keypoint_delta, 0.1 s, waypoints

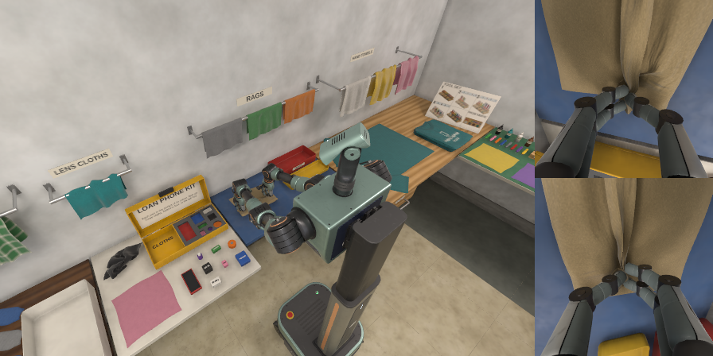R -42 1270 1195, -11 98 15, -58 -18 79, 0, tips 0 -5 144, 12 9 146, -12 6 146. L -208 1269 1084, -12 98 17, 58 21 -79, 0, tips 0 10 145, 12 -2 147, -12 -3 146. Base. Camera 2072, -2 69 73, 100 3 0

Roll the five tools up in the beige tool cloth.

R503501498502500497502500497t500514493i500488495m500490495 L504502493503500494503502495t500485493i500513494m500510495 B499500500
